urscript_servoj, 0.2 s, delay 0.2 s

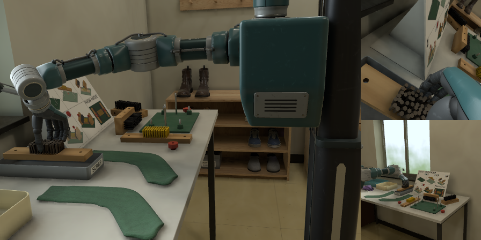R joints 89 3 -101 49 68 -100 134, 683 -43 847, 10 7 -99, 7 -100 -7, 40, tips 15 19 124, 20 74 125, 4 74 126, -13 74 122, -28 72 109. Torso joints 602. Base. Camera 72 806 1176, 22 -94 -27, -97 -22 -5
servoj([1.5585, 0.0520, -1.7640, 0.8514, 1.1913, -1.7379, 2.3312])
rq_move(148)
set_thumb([0.015, 0.019, 0.124])
set_index([0.020, 0.074, 0.125])
set_middle([0.004, 0.074, 0.126])
set_ring([-0.013, 0.074, 0.122])
set_little([-0.028, 0.072, 0.109])
set_torso([0.602])
set_base([0.000, 0.000, 0.0000])

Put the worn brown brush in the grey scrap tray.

servoj([1.4898, 0.0158, -1.7720, 0.7802, 1.1547, -1.6909, 2.3460])
rq_move(187)
set_thumb([0.015, 0.049, 0.116])
set_index([0.020, 0.058, 0.122])
set_middle([0.005, 0.066, 0.123])
set_ring([-0.012, 0.068, 0.120])
set_little([-0.027, 0.070, 0.109])
set_base([0.000, 0.000, 0.0004])
